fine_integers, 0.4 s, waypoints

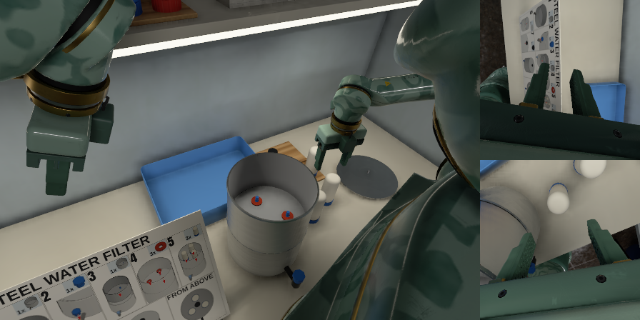R 312 -374 255, -1 0 -100, -48 -88 1, 67. L 415 191 522, 26 33 -91, 88 -46 9, 28. Base. Camera 91 195 784, 51 -51 -69, -68 -73 3
31221,-37361,25457,30424,-7717,-161,6732,41504,19138,52168,-24912,-15465,-6099,2792,0,0,0

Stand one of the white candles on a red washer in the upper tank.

31394,-37059,8966,30524,-7623,-94,6732,41599,19200,52120,-24909,-15463,-6091,2792,-4,0,-3
